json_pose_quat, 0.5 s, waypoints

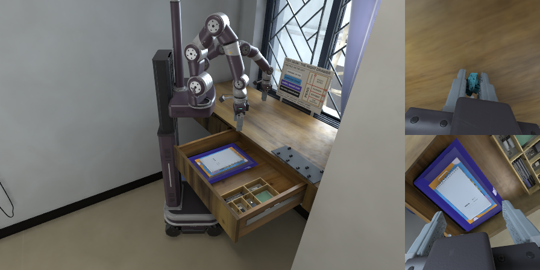R 257 -276 1065, 1 -1 -100, 0 -100 1, 94. L 547 355 922, 0 0 -100, -1 -100 0, 23. Base. Camera 71 -1381 1696, 0 84 -54, 100 -1 -1
{"right": {"position": [0.257, -0.276, 1.065], "rotation": [0.003, 1.000, 0.000, 0.003], "gripper": 0.094}, "left": {"position": [0.547, 0.355, 0.922], "rotation": [0.001, -1.000, 0.006, 0.001], "gripper": 0.023}, "base": [0.000, 0.000, 0.000]}

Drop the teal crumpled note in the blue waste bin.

{"right": {"position": [0.255, -0.276, 1.065], "rotation": [0.002, 1.000, 0.000, 0.004]}, "left": {"position": [0.409, 0.365, 0.949], "rotation": [-0.004, -0.994, -0.112, 0.010], "gripper": 0.019}}
